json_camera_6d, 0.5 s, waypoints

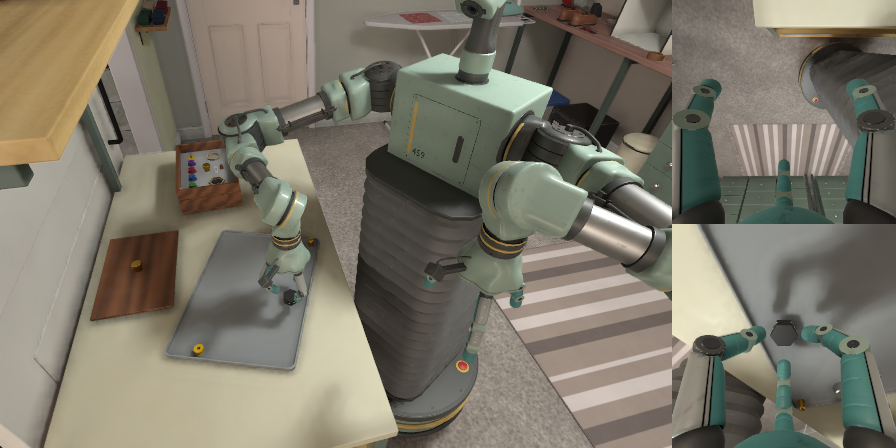R -106 146 910, -3 75 66, -59 -55 59, 47, tips 0 -32 146, 27 16 146, -28 16 146. L 220 140 643, -3 75 66, -69 -49 53, 142, tips 0 82 147, 71 -41 147, -71 -41 147. Base. Camera 764, 3 -75 -66
{"right": {"position": [-0.106, 0.146, 0.910], "rotation": [-0.808, 0.373, -0.457, -0.589, -0.549, 0.593], "gripper": 0.047, "thumb": [0.000, -0.032, 0.146], "index": [0.027, 0.016, 0.146], "middle": [-0.028, 0.016, 0.146]}, "left": {"position": [0.220, 0.140, 0.643], "rotation": [-0.721, 0.445, -0.531, -0.693, -0.492, 0.527], "gripper": 0.142, "thumb": [0.000, 0.082, 0.147], "index": [0.071, -0.041, 0.147], "middle": [-0.071, -0.041, 0.147]}, "base": [0.000, 0.000, 0.000]}

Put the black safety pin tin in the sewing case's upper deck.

{"right": {"position": [-0.107, 0.164, 0.927], "rotation": [-0.802, 0.378, -0.462, -0.596, -0.546, 0.589], "gripper": 0.048, "thumb": [0.000, -0.032, 0.146], "index": [0.027, 0.016, 0.146], "middle": [-0.028, 0.016, 0.146]}, "left": {"position": [0.220, 0.140, 0.643], "rotation": [-0.721, 0.444, -0.532, -0.693, -0.492, 0.528], "gripper": 0.142, "thumb": [0.000, 0.082, 0.147], "index": [0.071, -0.041, 0.147], "middle": [-0.071, -0.041, 0.147]}, "base": [0.000, 0.000, 0.000]}
